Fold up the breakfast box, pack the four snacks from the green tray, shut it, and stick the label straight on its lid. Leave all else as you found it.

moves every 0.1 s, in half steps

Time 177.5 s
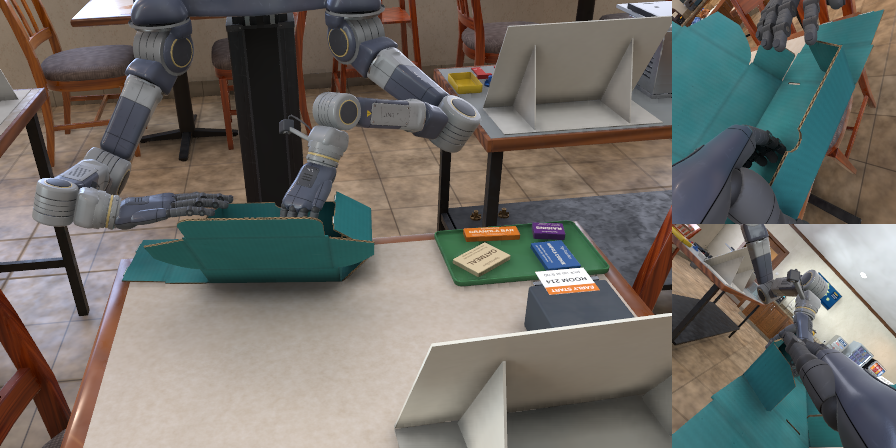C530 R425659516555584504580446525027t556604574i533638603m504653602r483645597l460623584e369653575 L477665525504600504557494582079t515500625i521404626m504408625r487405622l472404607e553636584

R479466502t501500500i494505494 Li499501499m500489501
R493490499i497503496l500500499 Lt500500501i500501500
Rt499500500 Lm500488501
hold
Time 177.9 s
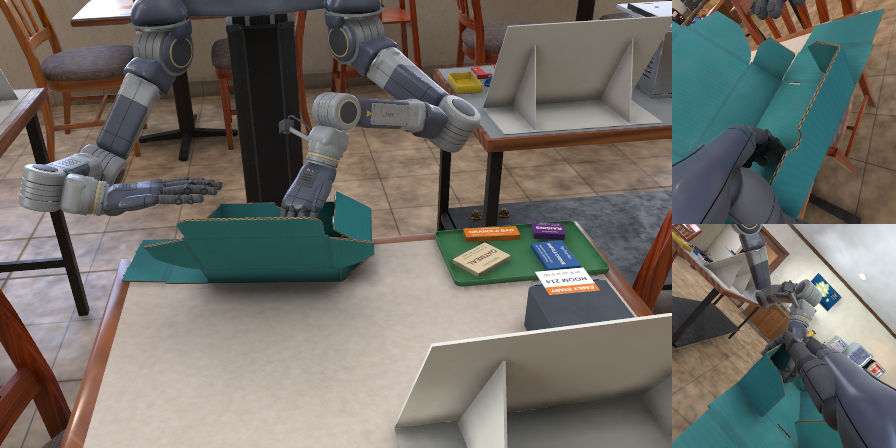C530 R422654517555584504580446525029t556604574i527643597m504653602r483645597l460623586e368652574 L477665525504600504556494582080t515501625i521405625m504408625r487405622l472404607e553636583

Rt499500500l500501499 Lt500499500m499487502
L501522502
Li500504501m499499501r500508500l501505502
R501500497l500502498 Lt500495501i500506501m500502501l501507503
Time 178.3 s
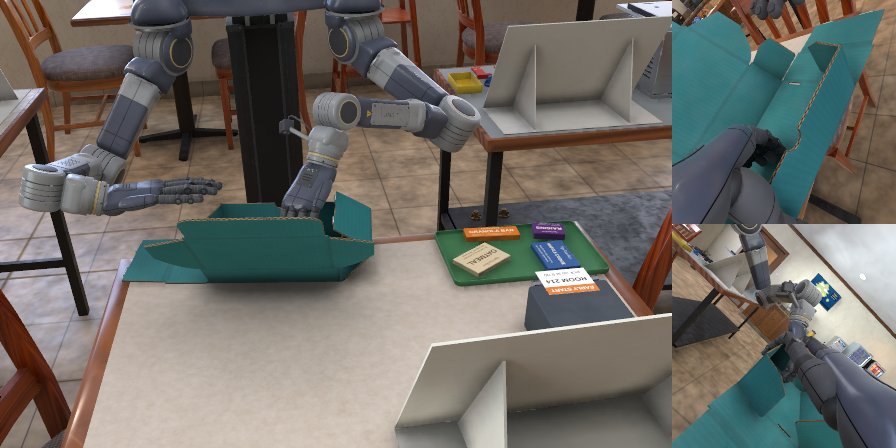C530 R422654517555584504580446525029t555604574i527643597m504653602r483645597l460623585e368652574 L477665525504600504556494582079t515501625i521406625m504408625r487406622l472405607e553636584

Lt500494501
R500500500 Lt500496501i500504501l500503501
Lt501500500i500502500
Lt500503499i500501500m500499500
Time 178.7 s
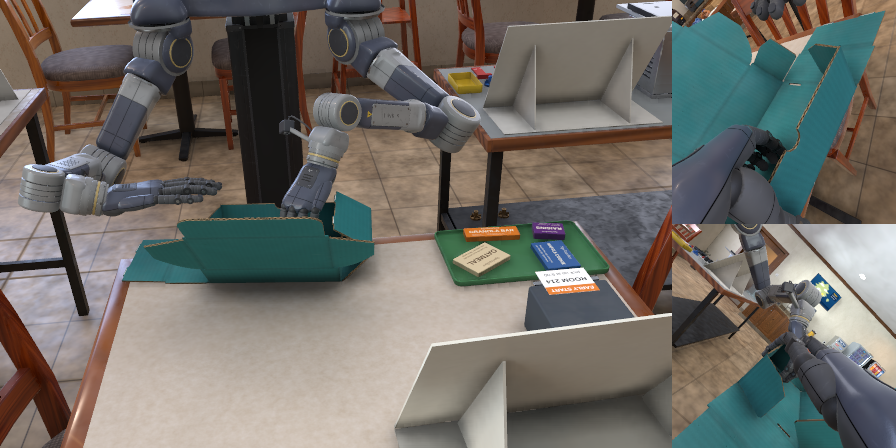C530 R421654516555584504580446525030t555604574i527643597m504653602r483645597l460624585e368652574 L477665524503600504557495582075t515498625i521407625m504410625r487413622l473412610e553636584

Rt505498502i500498503m500499501
Rt520479513i498490511m500492507r500498503
Rt520449532i496479519m500480516r502488512l502497504
Rt497421545i495470522m500468518r503477518l505493508
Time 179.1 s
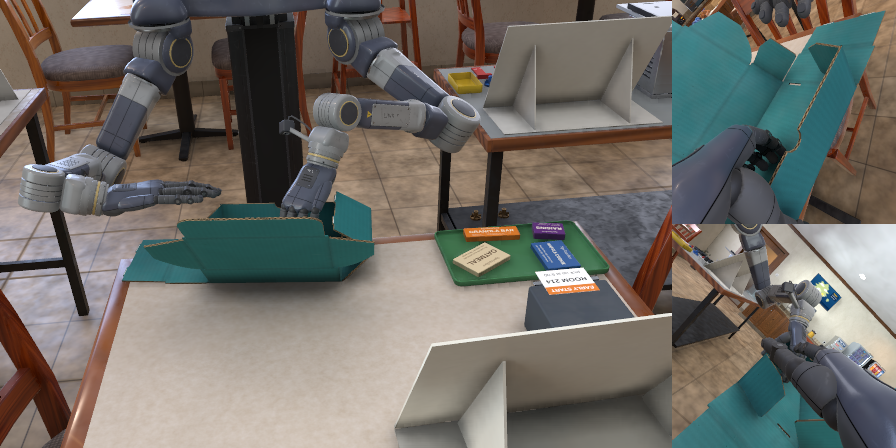C530 R421654516555584504580446525046t576574594i524629611m504640613r483638604l461622587e368652574 L477665525503600504556495582078t515501624i521407625m504410624r487413622l473412610e553636584

Rt453408539i497478515m500464516r504473518l509487513
Rt442428520i498485508m500475509l509487512
Rt455458504i499490505m500485504r502484507
Rt480482497r501489504l503495504
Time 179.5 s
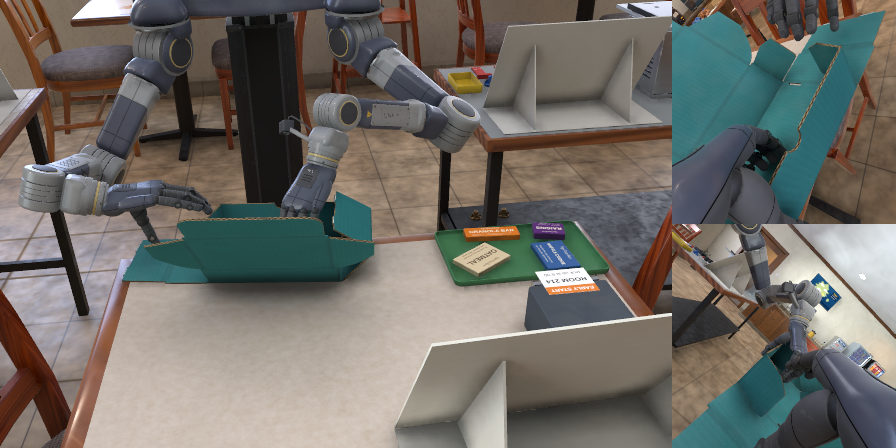C530 R421654516555583504580446525096t523494625i521610623m504610625r487614619l470609599e368652574 L477665525504600504556494582078t515501624i521407625m504410624r487413622l473412610e553636584

Rt492494498l502496503
Rt496501500m500498500l501496503 Lt500501501
R501500497505510502500t498513501i500493501m500490500r500490500l501491505 Li500501501
R499496494513524502500t499512501i500489500m500488500r500488500l501490505 Lt500501500m500499501
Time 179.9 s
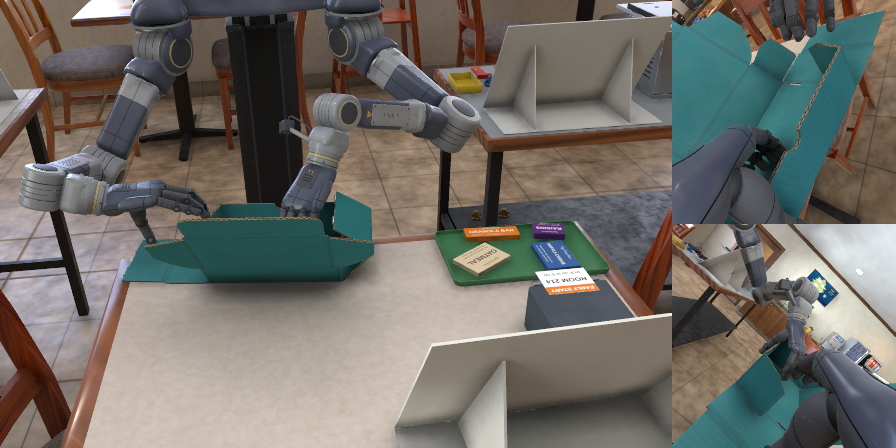C530 R421654516554584504582446519090t515495625i521599626m504601626r487602622l472601604e368652575 L477665525503600504556495582080t515503625i521407625m504409624r487413622l473412610e553636584

R499494489517532502500t500513500m500489500r500488500
R499494489519532501500t500511500i500495499m500488500r500488500l500494503 Lt500494501i500503501m500501501
R499496489519532501500t500505500i500492499m500489500r500489500l500491503 Lt500490501i500506500m500502500
R499496489519534501500t500505500i500495500m500495500r500495500 Lt500491501i500505500
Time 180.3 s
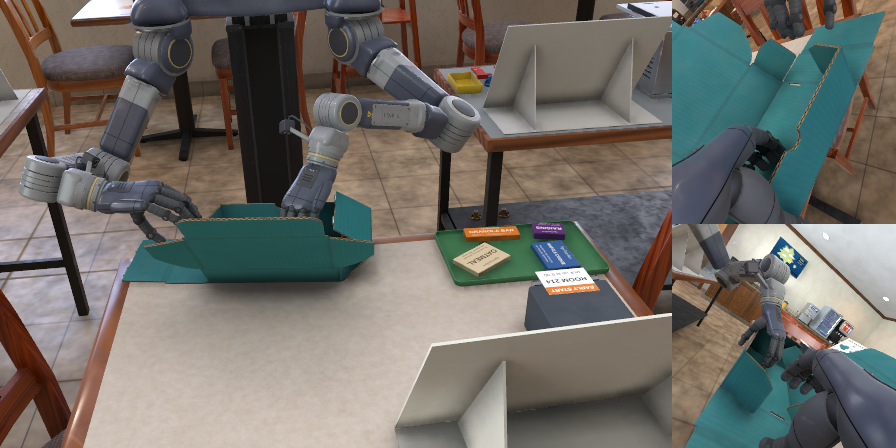C530 R421653514554584502584446490066t515507624i521588626m504587625r487587621l472591609e368656579 L477665525503600504557495582074t516498626i521407625m504410625r487413622l473412610e553636584

R500494491519534501500m500496500r500497500l500494501
R498494492517534502500t500502500m500499500l500498500 Lt500498500i500505501m500502501r500502500l499500500
R500494491517534502500t500508500i500497500m500497500e495510521 Lt499500500l499501500
R499494489519534501500t500501500m500499500r500499500 Lt499502500i500504501
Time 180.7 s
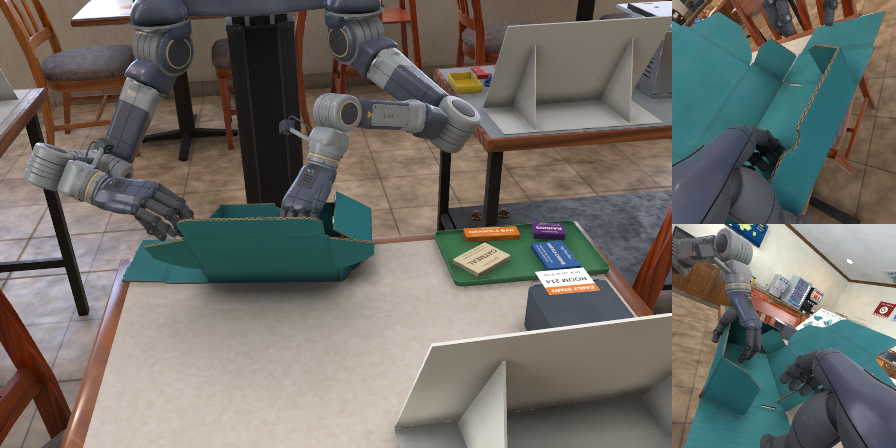C530 R421652511553585500578451462059t515512624i521586625m504585626r487585621l472587609e368659584 L477665524503600504557495582071t515495625i521408625m504410625r487414622l473415610e553636584

R499496489519532501500t500506500i500496500m500498500 Lt500503499i500503500l500499499
R500496491517532502500t500497500i500499500m499500500 Lt500503499
R500496491518532504500 Lt500502499m500501500
R500494491520534503500i500501500 Lt500502500
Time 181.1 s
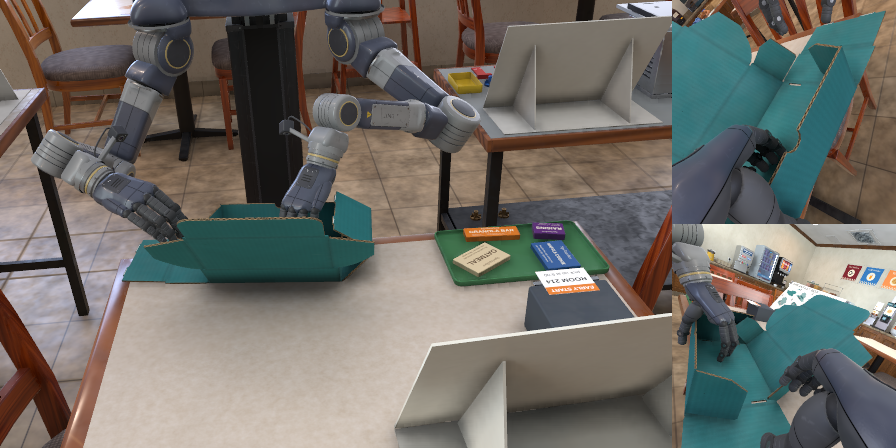C530 R420651509552586499566459437058t515511624i521583625m504584626r487585621l472587609e368661587 L477665524503600504557495582075t515499624i520408625m504410624r488414622l474416611e553636584

R500494491519534501500 Li500502501m500500501
R500494491519534501500m501500500
R499494489519534501500
R499494489517532502500 Lt499500500
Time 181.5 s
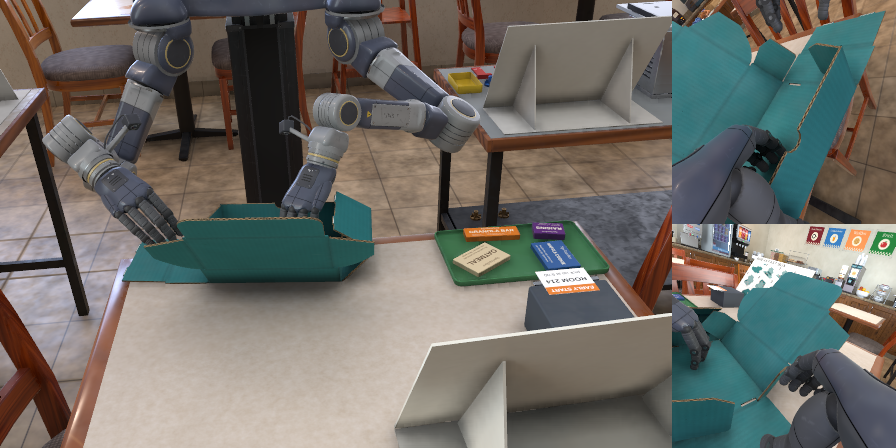C530 R420649507551586498548470417059t515510624i521584625m504584626r487585621l472587609e368661588 L477665524503600504557495582077t516501625i520407625m504410625r488414622l474416611e553636584

R501496488518532504500
R501496490520534503500
R501496490519534501500
R501496490517532502500e494490485
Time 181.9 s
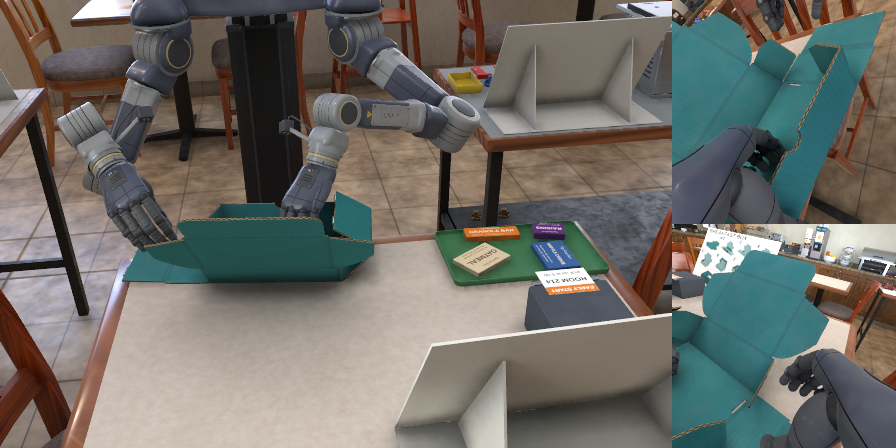C530 R420649505549587498528482406059t515510624i521584625m504584626r487585621l472587609e369660586 L477665524503600504557495582077t515501625i520407625m504410625r488414622l474416611e553636584

R501500490520532503500
R503502489520534503500
R509514486517530502500
R516532487514524501500
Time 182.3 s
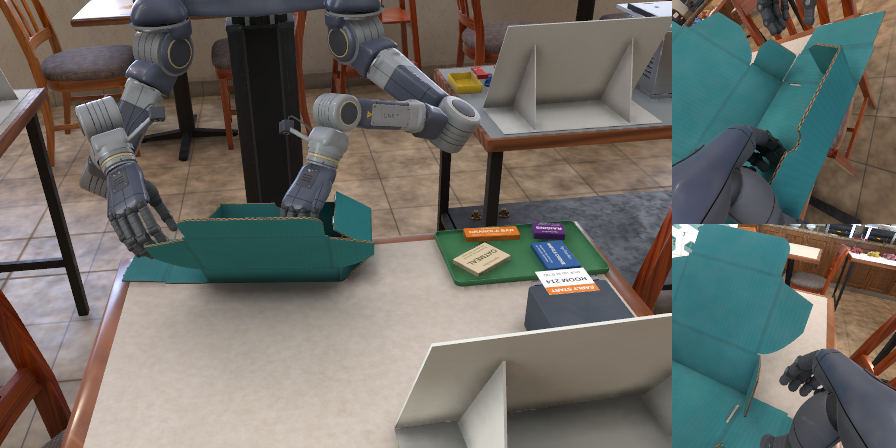C530 R421651502547588499502498400060t515510624i521584625m504584626r487585621l472587609e369658581 L477665524503600504557495582077t515501625i520407625m504410625r488414622l474416611e553636584

R524540494507518508500
R532536505495510516500
R534520513488504525500
R535504518485502531500
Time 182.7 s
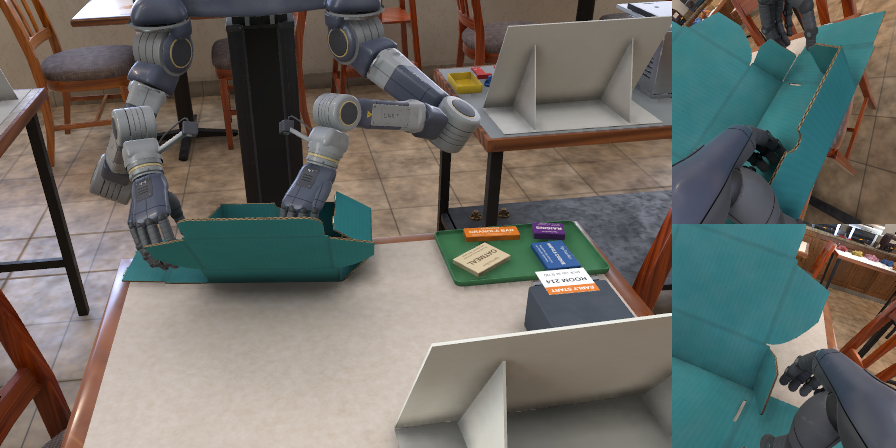C530 R427657503534594492496494400060t515510624i521584625m504584626r487585621l472587609e373660582 L477665524503600504557495582077t515501625i520407625m504410625r488414622l474416611e553636584

R532496517482500535500
R531496515481494533500e503490485
R531498511479490529500
R531502506478488526500
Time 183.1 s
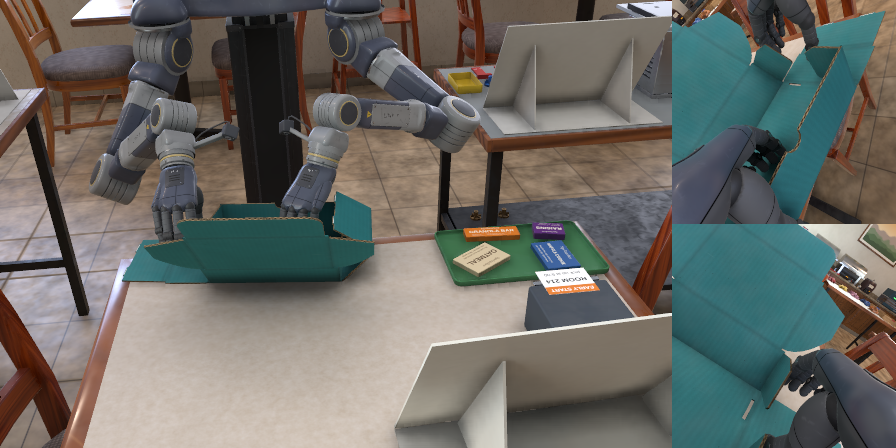C530 R433656505512597479504478402060t515510624i521584625m504584626r487585621l472587609e374659579 L477665524503600504557495582077t515501625i520407625m504410625r488414622l474416611e553636584

R537510501475488520500
R542518493471488513500
R543524483474490507500
R540530476481496503500i501500500
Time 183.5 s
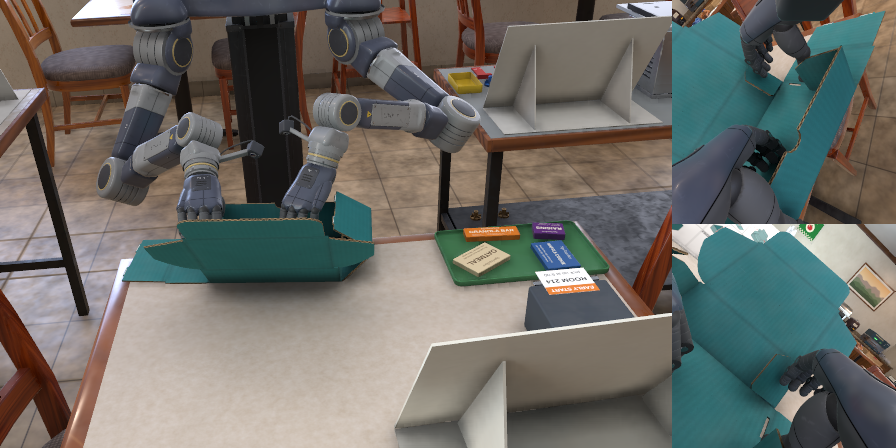C530 R441660502506592461513461409059t515510624i520584625m504584626r487585621l472587609e377662583 L477665525503600504557495582077t515501625i520407625m504410625r488414622l474416610e553636584

R529526478490498499500
R512516484
R490494507504500500500t501499500e492494493
R473466535513502502500i500501500e483486486
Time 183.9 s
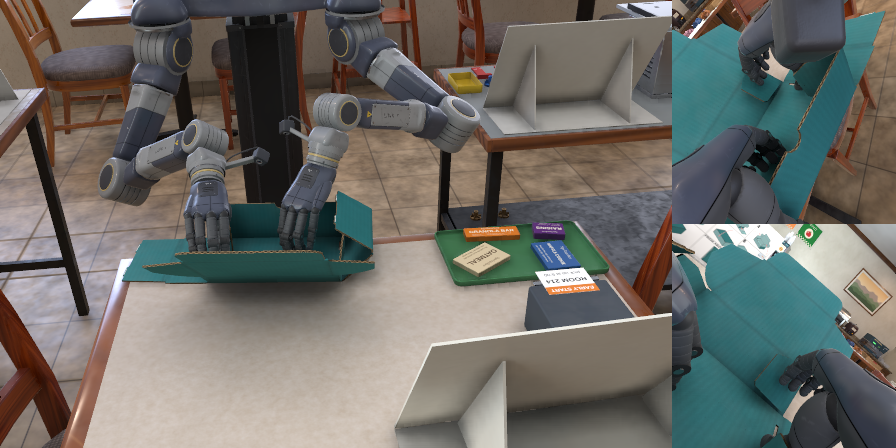C530 R442660502506592461514461409060t515510624i521584625m504584626r487585621l472587609e377663582 L477665525503600504557495582078t515501625i520407625m504410625r488414622l473415610e553636584

R470434550514502501500i500501500e486478474
R480416552511500499500e492468456
R480428552514500492500
R468454558521500484500
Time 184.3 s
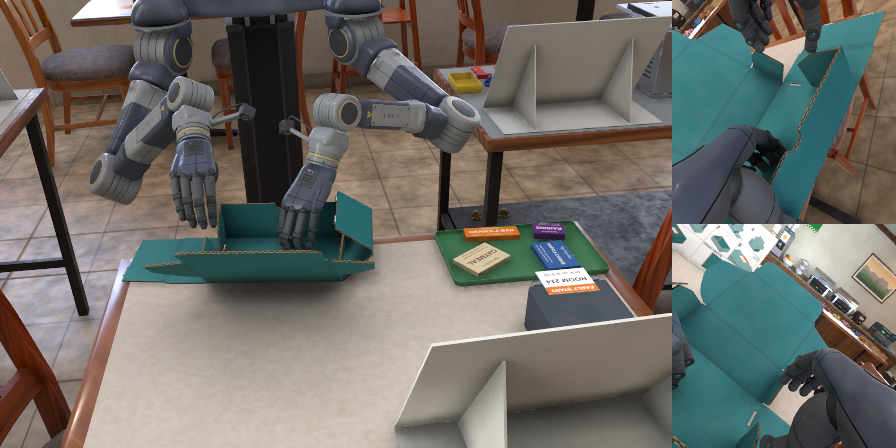C530 R437646514510595471512469406060t515509624i521585625m504584626r487585621l472587609e375658576 L477665524503600504557495582078t515501625i520407625m504410625r488414622l473415610e553636584

R458478561524500478500
R455494560525502475500
R454500559528502476500
R453502557528500476500
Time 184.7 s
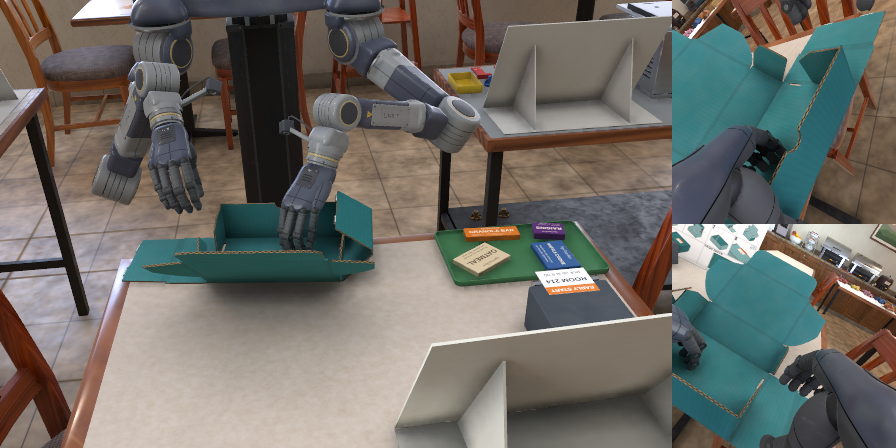C530 R428644528527596488507486401060t515509624i521585625m504584626r487585621l472587609e373661583 L477665525503600504557495582078t515501625i520407625m504410625r488414622l473415610e553636584

R461518550524500478500
R473542539518502483500
R494556519512500489500
R517556498504500491500e530528561
